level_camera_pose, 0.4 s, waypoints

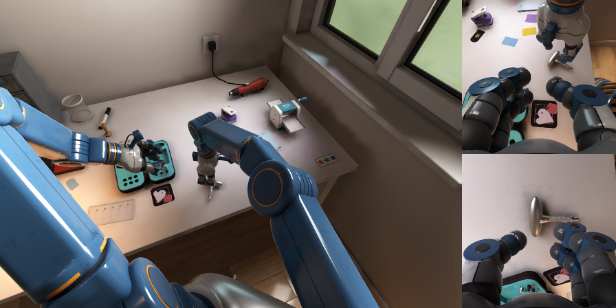R -72 677 471, 0 100 0, -17 0 -99, 28, tips 0 -26 116, 15 25 117, -15 25 117. L -223 561 445, 68 63 37, 46 2 -89, 16, tips 0 20 116, 15 -18 117, -15 -18 117. Camera 753, 0 77 64, 100 0 0
R482669368500600500483500401028t500500500i500500500m500500500 L444640361568563537546502411016t500500500i500500500m500500500

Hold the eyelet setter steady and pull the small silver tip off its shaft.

R482670368500600500484500401029 L445640361569562538546503411016
